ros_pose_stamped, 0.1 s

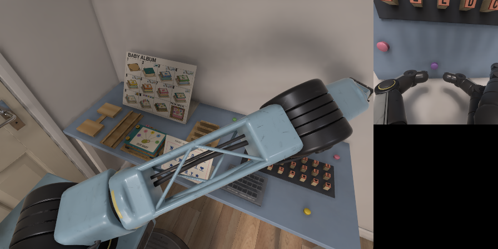R 770 -593 847, 17 6 -98, 10 99 8, 31, tips 0 -28 158, 30 124 157, 0 26 160, -30 124 157. Base. Camera 51 -281 1540, 63 26 -73, 34 -94 -4
pose: {position: {x: 0.7700, y: -0.5932, z: 0.8471}, orientation: {x: 0.053, y: 0.994, z: 0.036, w: 0.085}}
gripper: {position: 0.0306}
thumb: {thumb_x: 0.0000, thumb_y: -0.0282, thumb_z: 0.1581}
index: {index_x: 0.0303, index_y: 0.1243, index_z: 0.1571}
middle: {middle_x: 0.0000, middle_y: 0.0258, middle_z: 0.1603}
ring: {ring_x: -0.0303, ring_y: 0.1239, ring_z: 0.1574}
base: {forward: 0.0000, left: 0.0000, turn_left: 0.000}

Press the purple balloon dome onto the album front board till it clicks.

pose: {position: {x: 0.7707, y: -0.5936, z: 0.8425}, orientation: {x: 0.055, y: 0.994, z: 0.036, w: 0.085}}
gripper: {position: 0.0308}
thumb: {thumb_x: 0.0000, thumb_y: -0.0281, thumb_z: 0.1581}
index: {index_x: 0.0303, index_y: 0.1245, index_z: 0.1575}
middle: {middle_x: 0.0000, middle_y: 0.0259, middle_z: 0.1602}
ring: {ring_x: -0.0303, ring_y: 0.1242, ring_z: 0.1572}
base: {forward: -0.0002, left: 0.0001, turn_left: 0.000}
